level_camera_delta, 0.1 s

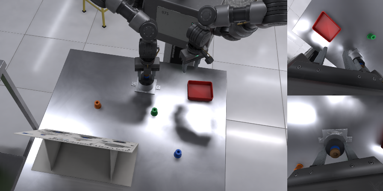R 41 1142 848, 0 100 0, 100 0 4, 53. L 234 1049 834, 0 100 0, -91 0 -42, 50. Camera 1218, 2 84 54, 100 -2 0

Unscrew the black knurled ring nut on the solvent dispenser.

R500500502500441500489 L500500500
